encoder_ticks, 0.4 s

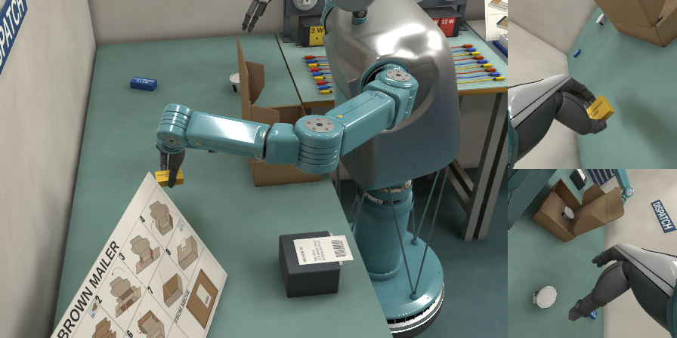R joints 120 107 -64 137 120 -78 -33, 351 -347 1011, 30 -15 -94, 45 89 0, 96, tips 15 -12 123, 21 104 125, 4 106 126. L joints 112 48 -93 71 124 -69 -70, 634 256 903, 17 1 -98, -8 100 0, 36, tips 15 -21 125, 21 -71 126, 4 -71 125. Torso joints 161. Base. Camera 593 1409 1753, -11 -80 -59, -99 14 -1
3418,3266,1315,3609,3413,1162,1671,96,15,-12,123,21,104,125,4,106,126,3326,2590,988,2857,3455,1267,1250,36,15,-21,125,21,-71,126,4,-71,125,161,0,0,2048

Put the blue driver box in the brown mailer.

3418,3268,1313,3608,3412,1162,1668,96,15,-12,124,21,106,125,4,107,126,3326,2589,988,2857,3455,1268,1250,21,16,-34,123,21,-63,124,4,-67,124,161,3,-6,2045
